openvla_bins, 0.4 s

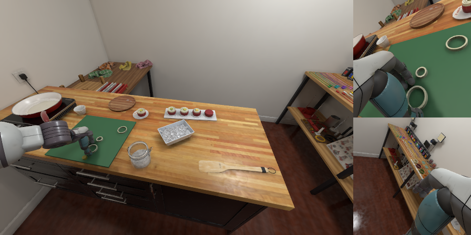R 644 67 254, 0 75 66, 85 -35 40, 119, tips 21 -14 152, 30 130 154, 6 130 155. L -458 154 718, 0 76 65, 39 60 -70, 58, tips 21 -19 153, 30 -97 155, 5 -97 155. Base. Head 12 41. Camera 1525, 0 -75 -66

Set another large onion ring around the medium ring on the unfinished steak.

128 128 128 128 128 128 255 128 128 128 128 128 128 128 128 128 128 131 131 128 128 128 124 128 128 128 128 128 128 128 128 128 128 128 128 128 128
